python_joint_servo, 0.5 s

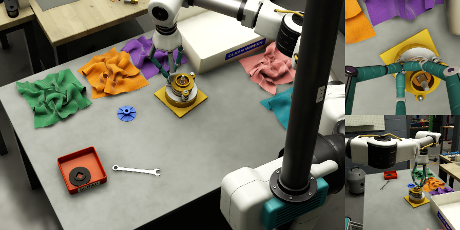R joints 92 22 -82 64 -101 95 -5, 675 -76 88, -7 -7 -100, -68 -72 10, 6, tips 0 -8 199, 8 2 199, -11 3 199. Torso joints 195. Base. Camera -283 482 1468, 49 -30 -82, -45 -89 6
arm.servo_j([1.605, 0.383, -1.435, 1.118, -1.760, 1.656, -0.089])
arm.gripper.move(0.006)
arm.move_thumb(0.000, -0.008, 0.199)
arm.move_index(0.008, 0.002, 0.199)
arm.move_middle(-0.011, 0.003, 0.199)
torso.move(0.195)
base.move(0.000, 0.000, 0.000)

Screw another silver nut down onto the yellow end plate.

arm.servo_j([1.576, 0.378, -1.382, 1.119, -1.802, 1.688, 1.168])
arm.gripper.move(0.000)
arm.move_thumb(0.000, -0.004, 0.197)
arm.move_index(-0.002, 0.005, 0.196)
arm.move_middle(0.000, -0.001, 0.196)
